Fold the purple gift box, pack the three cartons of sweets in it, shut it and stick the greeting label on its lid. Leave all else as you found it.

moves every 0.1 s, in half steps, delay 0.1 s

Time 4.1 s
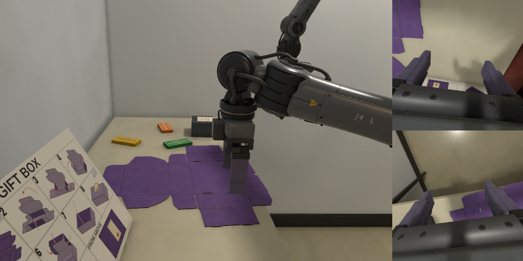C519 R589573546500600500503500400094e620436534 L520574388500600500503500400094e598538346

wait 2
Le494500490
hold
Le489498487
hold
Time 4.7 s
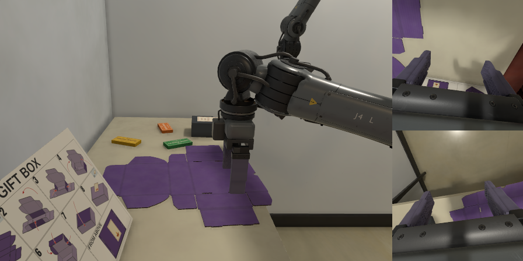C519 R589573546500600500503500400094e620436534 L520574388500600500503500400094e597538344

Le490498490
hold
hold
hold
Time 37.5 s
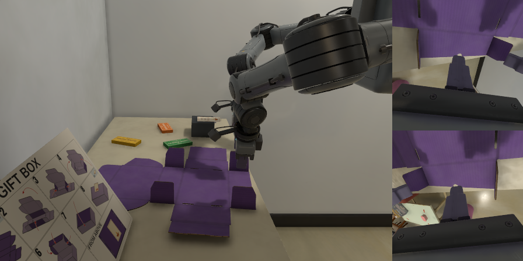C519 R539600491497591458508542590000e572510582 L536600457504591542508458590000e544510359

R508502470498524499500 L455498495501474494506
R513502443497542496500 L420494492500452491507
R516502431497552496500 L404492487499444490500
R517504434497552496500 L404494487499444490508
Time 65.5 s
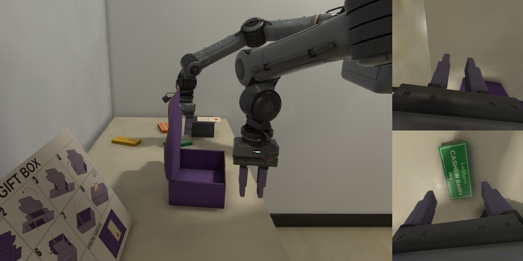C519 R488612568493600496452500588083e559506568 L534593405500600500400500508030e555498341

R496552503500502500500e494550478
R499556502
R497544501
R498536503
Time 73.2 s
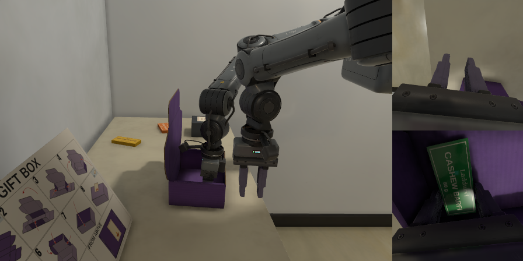C519 R511626459491600501509500600061e548521514 L534593405500600500400500508030e555498341

R500454500
R500410500
R497392501
R506396506500502500497
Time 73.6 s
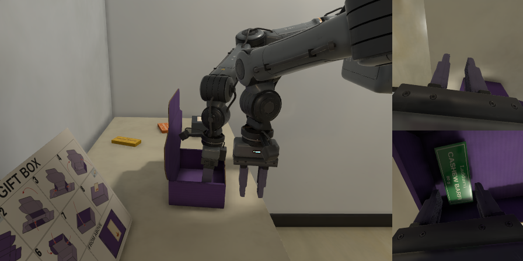C519 R510614459491600501509500600061e547515517 L533593405500600500400500508030e555498341

R526418531498518499500e492442551
R544448564499536497500e498448572
R548474594497550496497e505456590
R545488608497558496500e516476603
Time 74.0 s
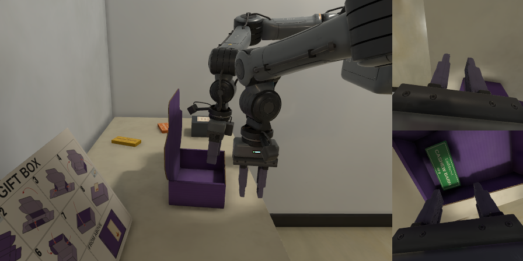C519 R517598468492600501527501596055e545503529 L534594405500600500400500508030e555498341

R540494612497560496497e526492609
R540496612497562496500e532482603 Le497496501
R541496610497562496497e540476600
R541494610497560496500e549492601
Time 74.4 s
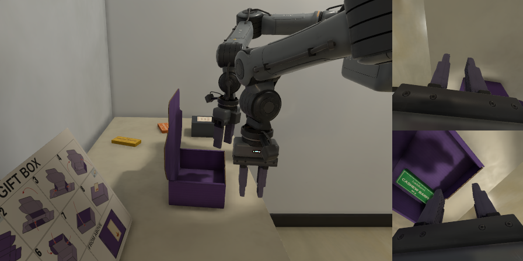C519 R526596493494600502568502574049e550498552 L533593405500600500400500508030e555497342

R541494610496560495497e560500605
R537492610497562496500
R537494610497562496497
R540494609497560496500
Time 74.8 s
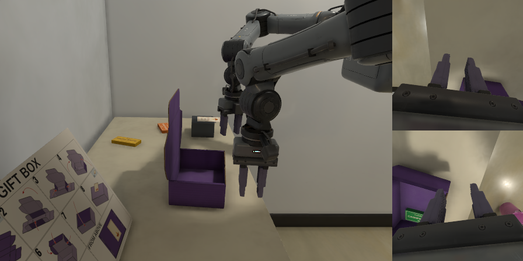C519 R535595517498600502594502535043e563497574 L533593406500600500400500508030e555497341

R541494610497560496497
R537494601499556497500
R523496561498534499497
R507500520
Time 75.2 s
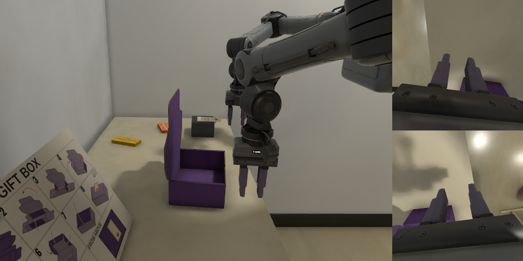C519 R543593540500600500600500493037e583498592 L534594406500600500400500508030e555497341

R498502499500500500497
hold
R500500500501500498497
Re495490497
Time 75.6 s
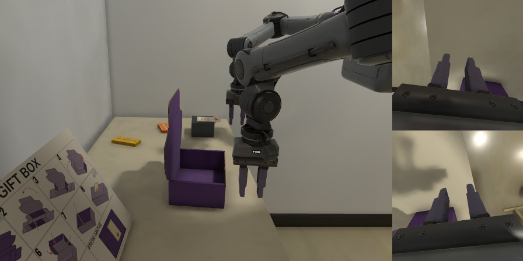C519 R543594540500600500600500491031e586498594 L534593405500600500400500508030e555497341

hold
hold
B499498502
B497492509
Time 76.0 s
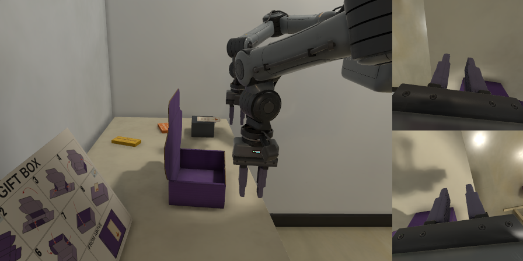C519 R543593540500600500600500491031e585497593 L534593405500600500400500508030e555497342

B495484519
B493476530
B490468539
B488460548
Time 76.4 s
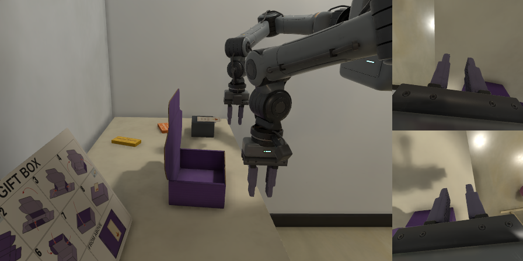C519 R541593541500600500600500498031e580497597 L541593406500600500400500501030e564497344

B486453556
B485447562
B484442568
B484439573
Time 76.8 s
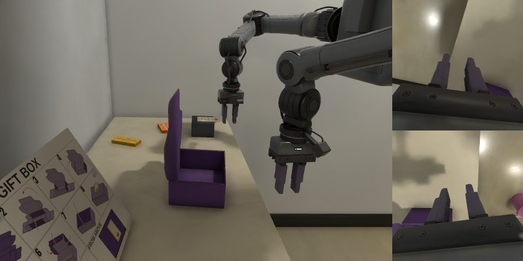C519 R535594545500600500599500516031e565497605 L559593412500600500401500483030e591497353

B483436576
B482434578
B482433579
B483434579
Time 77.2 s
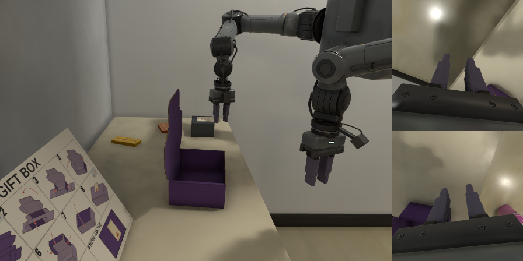C519 R527594548501600500592499538031e542497613 L581593424500600500408500460030e626497374

B483435577
B484438574
B484442569
B485447563
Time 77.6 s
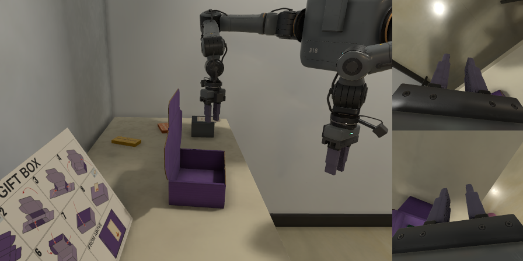C519 R518594548500600500581499559031e517497615 L599594440500600500420500440030e655497403

B486452557
B488459550
B490466541
B492474531
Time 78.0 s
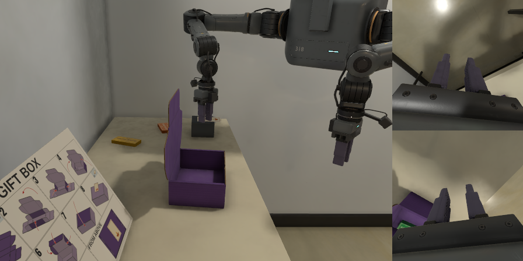C519 R511593548500600500570499572031e498497613 L610594455500600500431500428030e672497428

B492484522
B495495512
hold
hold
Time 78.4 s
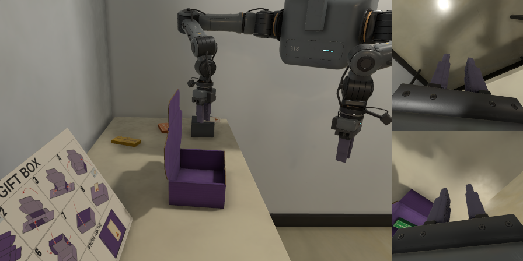C519 R511594547500600500566499575031e492497611 L614594460500600500435500424030e678497439

hold
hold
hold
hold
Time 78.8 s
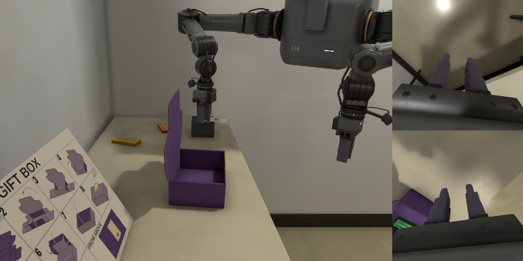C519 R511593546500600500566500575031e492497611 L614594459500600500435500424030e678497439

hold
hold
hold
hold
R449504513502494501507
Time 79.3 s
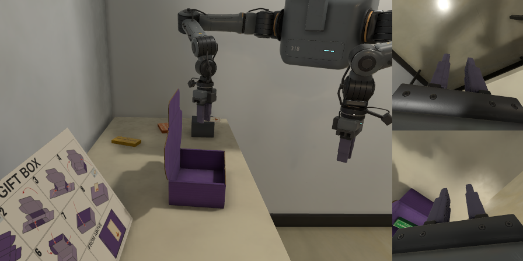C519 R511593546500600500566500575031e492497611 L614593459500600500435500424030e678497439

R400508527501486503515
R380508534501484503500
R381508532503484504520
R383508529502484505500e501492514
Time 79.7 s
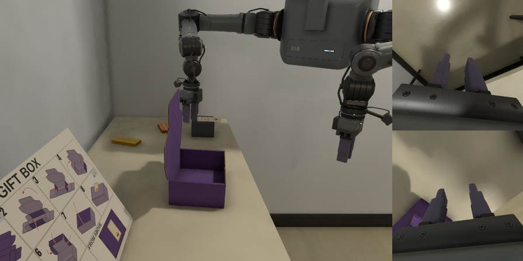C519 R493595551499600501559500580046e493497617 L614594459500600500435500424030e678497439

R383508529502484505508
R381508532503484504500
R384510531503484504508
R385510530502484505500
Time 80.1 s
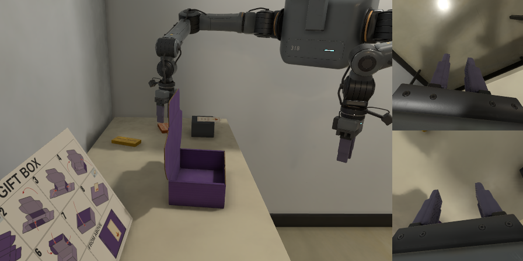C519 R467597558497600502549500587063e493497618 L614594459500600500435500424030e678497439

R382510530502484505508
R382512530503484504500
R390520528503484504500
R421554518501488503500
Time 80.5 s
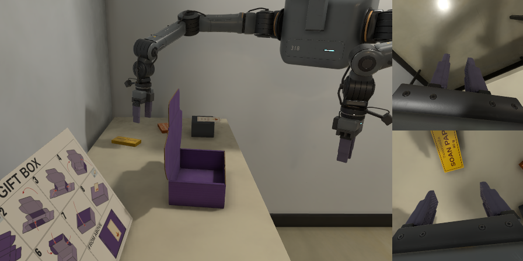C519 R442599565494600503538500592079e492499611 L614594459500600500435500424030e678497439

R457584511501494503500
R486564504
R498524499499498502503
hold
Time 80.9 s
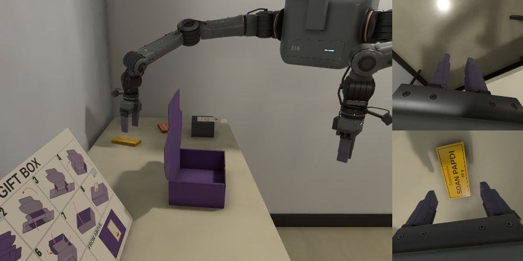C519 R430612568493600503533499594079e493508599 L614593459500600500435500424030e678497439

hold
hold
R501502498
hold
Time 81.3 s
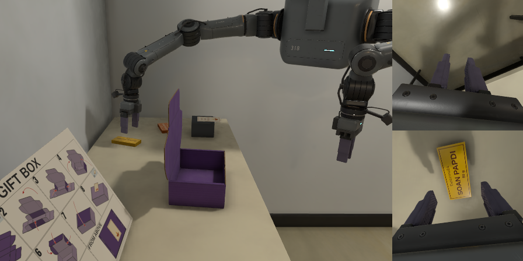C519 R430612568492600503532500595082e493508599 L614593459500600500435500424030e678497439

hold
hold
R500528500e502510485
R499552502e506530476
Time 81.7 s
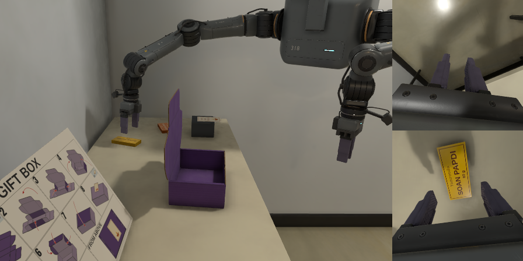C519 R430613567492600503533500595082e493508599 L614593459500600500435500424030e678497439

R502554501
R499544502
R497536501
R498530499
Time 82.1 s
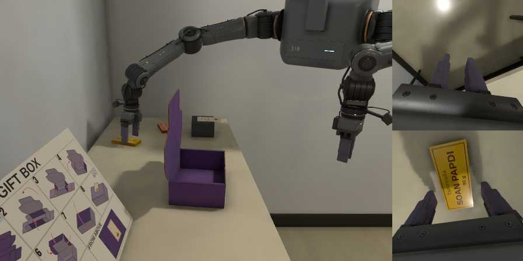C519 R430624568492600503532500595082e495516594 L614593459500600500435500424030e678497439

R500518500
hold
hold
R500500500500502500497
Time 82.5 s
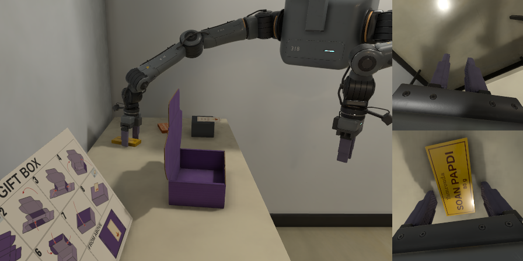C519 R430627568492600503532500595082e496520591 L614593459500600500435500424030e678497439

hold
hold
R500500500500498500496
hold
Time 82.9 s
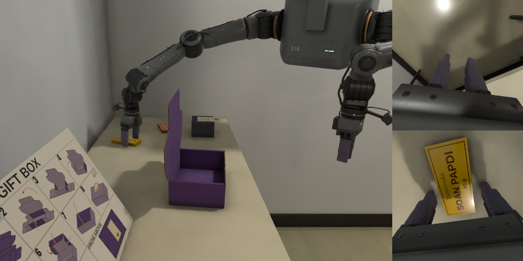C519 R430627568492600503533500594079e496520591 L614593459500600500435500424030e678497439

R500500500500500500497
hold
R500500500500500500497
hold
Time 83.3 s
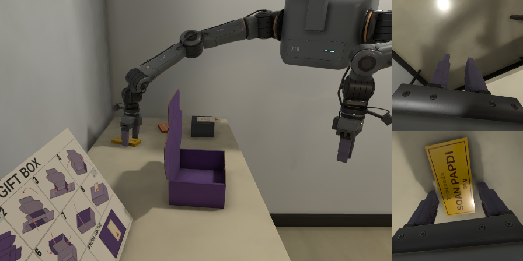C519 R430627568492600503533500594072e496520591 L614593459500600500435500424030e678497439

R500500500500500500497
hold
R500500500500500500497
hold
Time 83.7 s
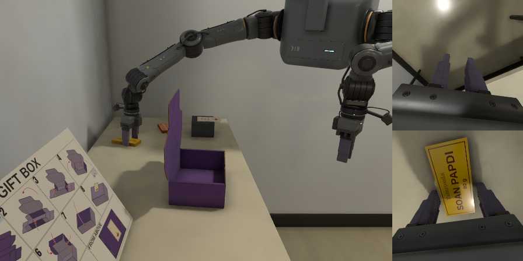C519 R430627568492600503533500595066e496520591 L614593459500600500435500424030e678497439

R500500500500500500497
hold
R500500500500500500497
hold
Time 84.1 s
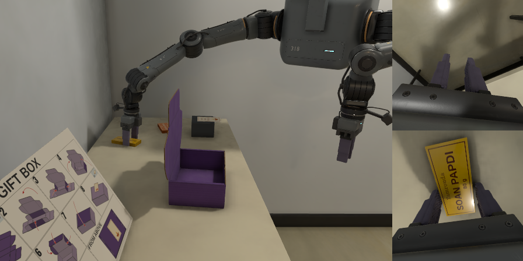C519 R430627568492600503533500595060e496520591 L614593459500600500435500424030e678497439

R500500500500500500497
hold
R500500500500500500497
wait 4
R500462500
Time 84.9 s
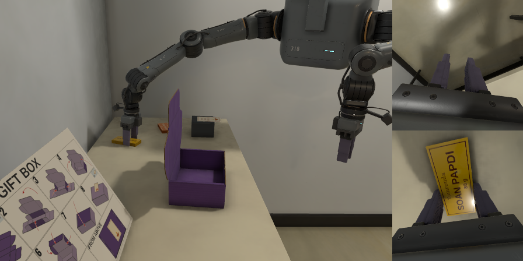C519 R430627568492600503533500595055e496520591 L614593459500600500435500424030e678497439

R503426499
R515410497
R543418492500498500500
R583442482500496500500
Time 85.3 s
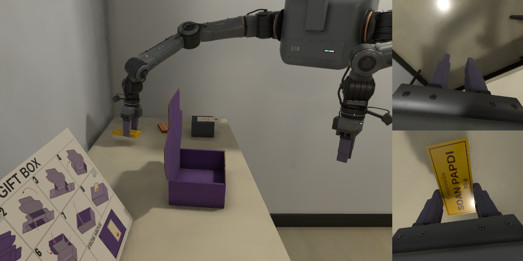C519 R431615568492600503533500594055e493509600 L614593459500600500435500424030e678497439

R612468476501494498500e502462570
R626482472501494498500e503476552
R627486470500494500500e504482539
R626486472500492500500
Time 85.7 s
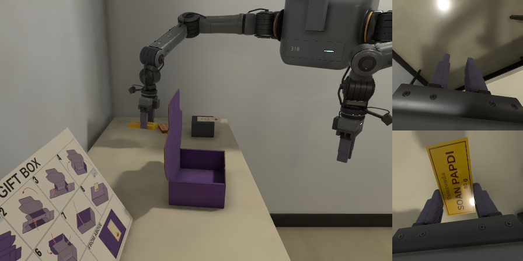C519 R453605563491600503529500596055e493500615 L614594459500600500435500424030e678497439

R628486473499492497500
R628488473499494497500
R628488473501494498500
R626486472501494498500
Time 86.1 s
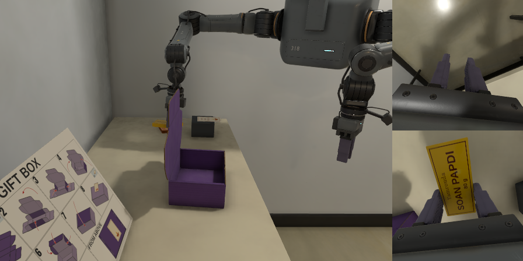C519 R481602557491600502524501597055e493498620 L614594459500600500435500424030e678497439

R625486469501494498500e493496455
R622486463501492498500e492492432
R613488449501492498500e495496410
R585490422500494500500e500500390
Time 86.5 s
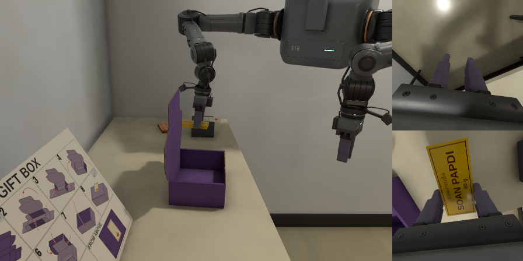C519 R508599550491600502519500598055e492498610 L614594459500600500435500424030e678497439

R555494393500494500500e512502376
R523500378501494498500e523504382
R498504373e527502391
R487504371498496499500e533504399
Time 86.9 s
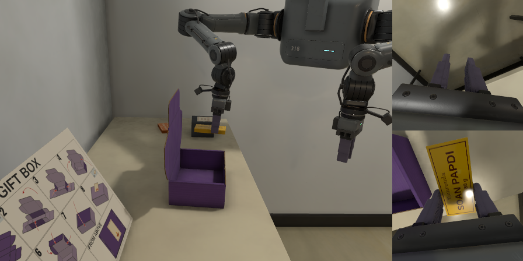C519 R521598528491600502514499599055e494498584 L614593459500600500435500424030e678497439

R485502372e540504401
R485504372500496500500
R485504372499494502500
R485504372
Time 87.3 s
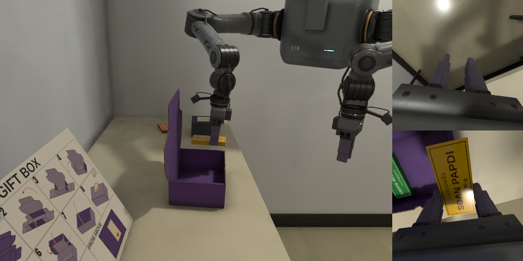C519 R518599500492600502512499599055e504499562 L614593459500600500435500424030e678497439

R487504380497496501500e579508404
R491502426e554500441
R494498474
hold
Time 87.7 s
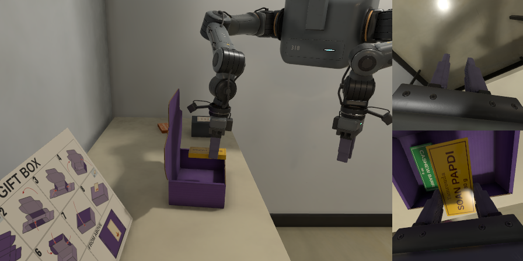C519 R516600476492600501509500600055e518501543 L614593459500600499435500424030e678497439

hold
hold
hold
R485524503
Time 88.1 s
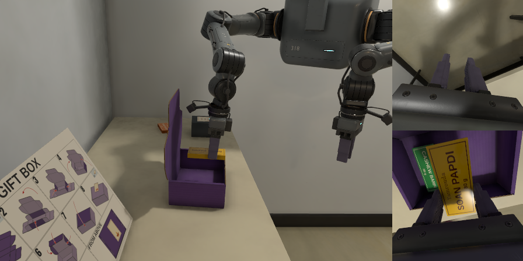C519 R516600476492600500509500600055e518501543 L614593459500600500435500424030e678497439

R475550504
R483570502
R493578501
R498576499
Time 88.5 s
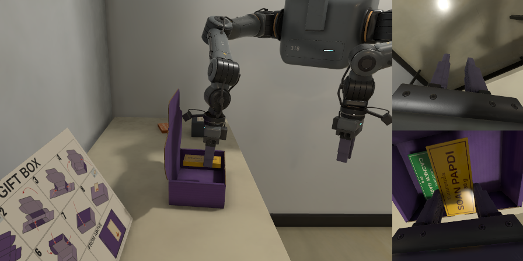C519 R512609477492600501509500600055e520507542 L614593459500600500435500424030e678497439

R498568499
R499550497
R498534492
R498518483
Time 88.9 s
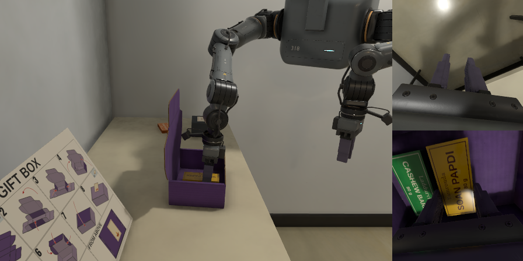C519 R512624477492600501509500600055e526517540 L614593459500600500435500424030e678497439

R498506476500500500506
hold
R499500493
hold
